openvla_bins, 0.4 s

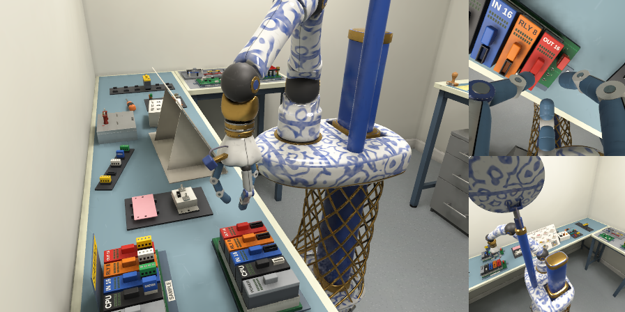R 8 91 783, -1 92 39, -36 -37 86, 31, tips 0 -24 147, 20 12 146, -20 12 147. Base. Camera 578, 0 -89 -45

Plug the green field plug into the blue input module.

88 54 148 109 52 125 56 128 128 128 128 128 128 128 128 128 128 128 128
